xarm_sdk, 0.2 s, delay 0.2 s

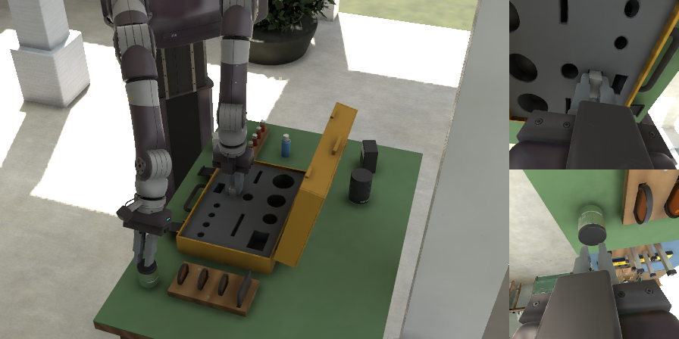R 636 -393 88, 29 -31 -91, 73 69 -1, 16. L 485 -90 62, 1 0 -100, -72 -69 -1, 17. Base. Camera 1636 -635 1177, -68 36 -64, 47 88 0
right.set_servo_cartesian([636.3, -393.1, 87.6, -179.6, 25.0, 133.7])
right.set_gripper_position(146)
left.set_servo_cartesian([485.2, -90.4, 61.8, -179.6, -0.2, -46.4])
left.set_gripper_position(156)
base.move(0.0, 0.0, 0.0)

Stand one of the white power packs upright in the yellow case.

right.set_servo_cartesian([635.9, -393.3, 87.1, -179.6, 25.0, 133.7])
right.set_gripper_position(453)
left.set_servo_cartesian([484.8, -90.2, 60.5, -179.6, -0.3, -46.4])
left.set_gripper_position(517)
base.move(0.0, -0.1, 0.0)
